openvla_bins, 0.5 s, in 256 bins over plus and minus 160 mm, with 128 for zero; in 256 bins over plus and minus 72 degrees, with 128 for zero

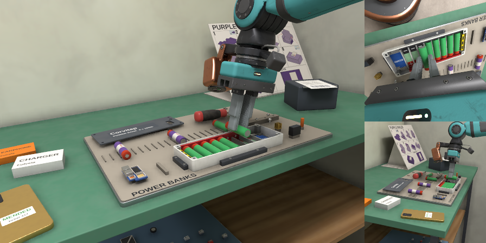R 116 6 577, -16 97 21, -87 -3 -50, 16. Camera 1106, -5 -95 -32

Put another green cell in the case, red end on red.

129 131 129 128 128 128 0
